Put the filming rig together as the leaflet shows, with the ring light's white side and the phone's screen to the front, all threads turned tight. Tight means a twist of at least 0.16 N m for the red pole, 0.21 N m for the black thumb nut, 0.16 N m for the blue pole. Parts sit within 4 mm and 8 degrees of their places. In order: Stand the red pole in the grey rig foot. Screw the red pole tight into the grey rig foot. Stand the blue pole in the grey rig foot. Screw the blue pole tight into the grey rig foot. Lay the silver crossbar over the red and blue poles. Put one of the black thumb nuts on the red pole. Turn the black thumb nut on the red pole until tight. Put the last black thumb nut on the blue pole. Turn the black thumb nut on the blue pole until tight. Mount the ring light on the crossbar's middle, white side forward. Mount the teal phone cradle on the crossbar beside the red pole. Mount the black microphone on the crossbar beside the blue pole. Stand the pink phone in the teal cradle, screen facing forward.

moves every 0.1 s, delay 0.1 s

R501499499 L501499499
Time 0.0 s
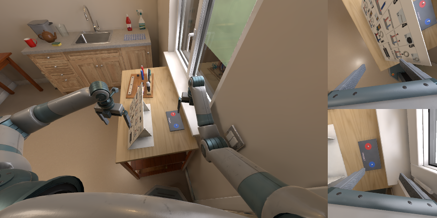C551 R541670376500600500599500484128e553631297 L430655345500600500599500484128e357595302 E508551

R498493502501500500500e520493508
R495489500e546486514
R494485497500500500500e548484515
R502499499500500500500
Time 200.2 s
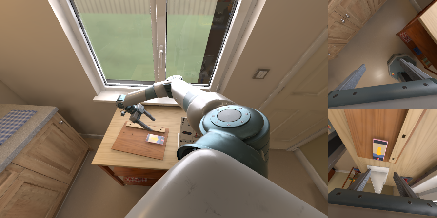C547 R474682376566573486520501598084e505594374 L364657233500600500565500576128e364596148 E449547

R485567483500503496500e449539460
R502561487e473537467
R511542493
R510524496
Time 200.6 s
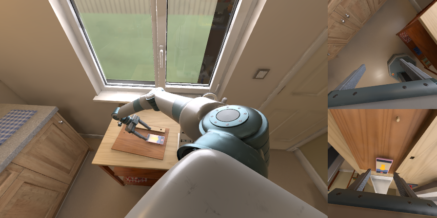C547 R471702371569570484522500597084e492605364 L364657233500600500565500576128e364596148 E449547

R506510499
hold
hold
hold
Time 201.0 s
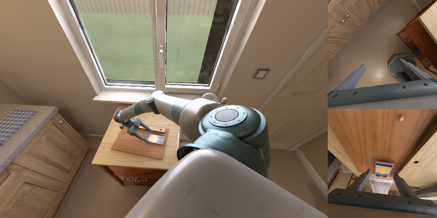C547 R472705371569571484522500598084e492607363 L364657233500600500564500576128e364596148 E449547

hold
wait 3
R502500500
R503500500
hold
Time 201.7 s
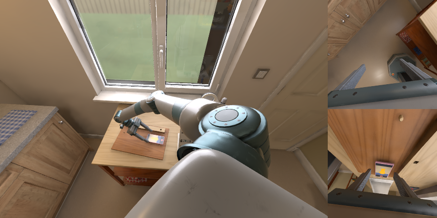C547 R472705371569571484522500598084e492607363 L364657233500600500565500576128e364596148 E449547

hold
hold
R501499500
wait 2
R507505499
R513511498
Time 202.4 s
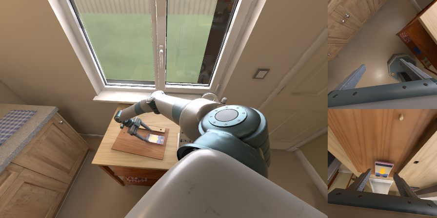C547 R472705371569571484522500598084e492607363 L364657233500600500565500576128e364596148 E449547

R520518497
R522519497
R518516497
R511510497
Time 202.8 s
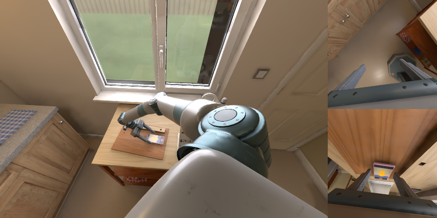C547 R478712370569571484522500598084e496610363 L364657233500600500565500576128e364596148 E449547

R505504498
hold
hold
R501499500501501500460
